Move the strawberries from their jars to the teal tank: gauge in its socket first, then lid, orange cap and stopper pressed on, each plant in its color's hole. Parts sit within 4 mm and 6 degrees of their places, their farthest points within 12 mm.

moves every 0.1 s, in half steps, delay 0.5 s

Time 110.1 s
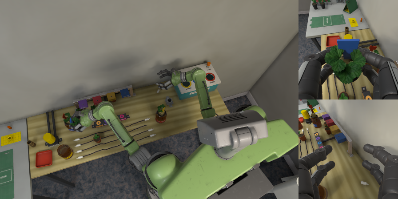C562 R524790442413547515517500599059t519463646i518537647m482537647r482464647e598781360 L400785364418557493491500600007t518513644i518490642m482478646r482521646e497772311

Li500498500 B500472425
Li500501500m500512497r500489497 B500472424
Lt500499500m500513496r500488496 B500473427
L498498496 B500475432
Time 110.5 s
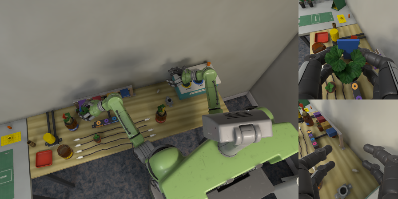C562 R551790451416547526530500595059t519463646i518537647m482537647r482464647e616781360 L417786391418558504505500600007t518513644i518490643m482478646r482521646e509772327

B501478440
B501482451
Lt500501500i500499500m500512496r500489497 B501486464
Li500498500m500511496r500490497 B500491478
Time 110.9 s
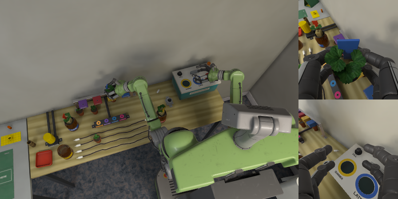C562 R591790457422547542548500588059t519463646i518537647m482537647r482464647e635781356 L448785423420557519524500597009t518514644i518489643m482478646r482521646e524772341

Lt500502500i500497501m500510497r500491497
Lt500501500i500499500m500511497r500489497
Lt500499499i500502499m500513496r500488496
hold
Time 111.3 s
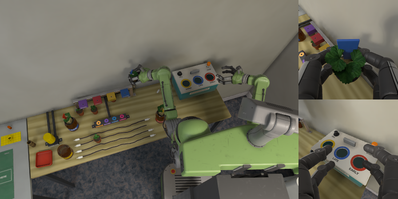C562 R632790455431547556563501577059t519463646i518537647m482537647r482464647e656781347 L485785449425557534542500591007t518513644i518490643m482478646r482521646e544772355

hold
Lt500499500
hold
hold
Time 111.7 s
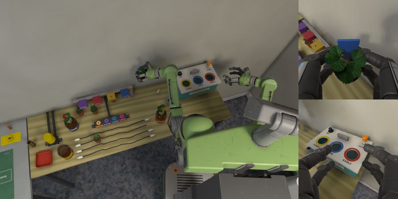C562 R637790454433547558565500576059t519463646i518537647m482537647r482464647e658781346 L490785452426557536544500590011t518515644i518488643m482478646r482521646e546772356

hold
hold
L511500499500502500500
L528500501500506500500
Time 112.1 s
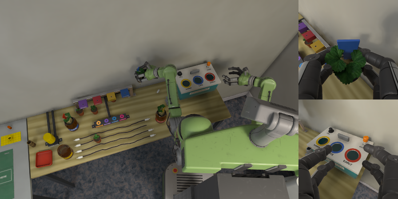C562 R637790454433547558565500576059t519463646i518537647m482537647r482464647e658781346 L490785452426557536544500590007t518513643i518490642m482478646r482521646e546772356

L550500505500510500500
L568500508500514500500
L587504509500520500500
L598504513500522500500
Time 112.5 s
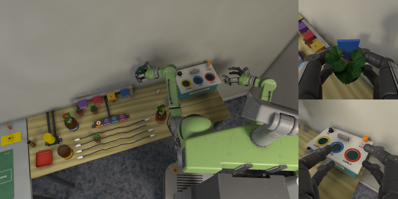C562 R637790454433547558565500576059t519463646i518537647m482537647r482464647e658781346 L490785452426557536544500590007t518513643i518490642m482478646r482521646e546772356

L605504513500524500500
L606504515502524499500
L606506515502524499500
L606504515500524500500
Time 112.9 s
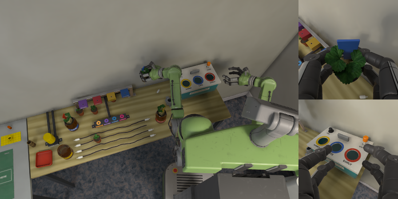C562 R637790454433547558565500576059t519463646i518537647m482537647r482464647e658781346 L499786454429557541550500587007t518513643i518490642m482478646r482521646e549772354

L605504513499524498500
L605506513499524498500
L606506515500524500500
L606504515500524500500
